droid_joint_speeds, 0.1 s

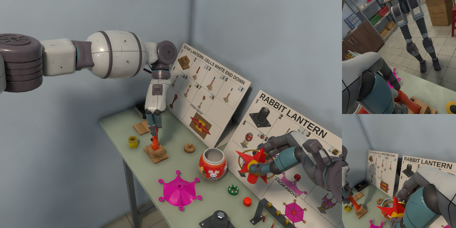R joints 37 61 -26 110 82 -47 39, 661 -255 272, -2 71 -71, 100 3 0, 28, tips 22 31 153, 29 80 154, 6 80 154. L joints 92 17 -97 44 120 -99 -126, 769 122 145, -1 1 -100, 88 48 0, 21, tips 21 -29 153, 22 -87 155, 9 -54 85. Torso joints 546. Base. Camera 156 -290 770, 69 39 -61, 49 -87 0

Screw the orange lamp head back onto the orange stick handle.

[0.00, 0.00, 0.01, -0.01, 0.02, 0.00, -0.02, 0.89, 0.000, 0.000, 0.000, 0.000, 0.000, 0.000, 0.000, 0.000, 0.000, -0.04, 0.57, 0.10, 0.79, 0.20, 1.16, 1.56, 0.82, 0.000, 0.000, 0.000, 0.000, 0.000, 0.000, 0.000, 0.000, 0.020, -0.001, 0.000, 0.000, 0.00]
